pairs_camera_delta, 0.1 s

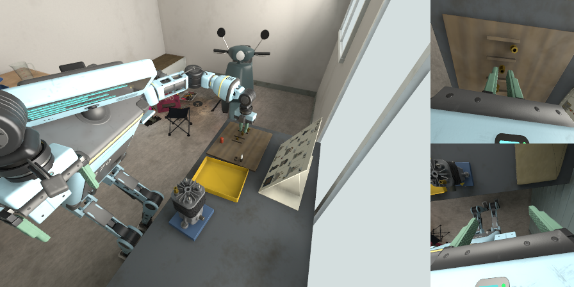R -292 126 391, 0 74 67, -33 64 -70, 110. L 161 -79 1122, -1 74 67, 83 38 -40, 19. Base. Camera 1484, 0 -74 -67

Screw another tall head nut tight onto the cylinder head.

L: position x=-1 y=+12 z=+11 rotation rx=+0.0 ry=+0.1 rz=+0.0 | base forward=+0 left=+0 turn_left=+0.0
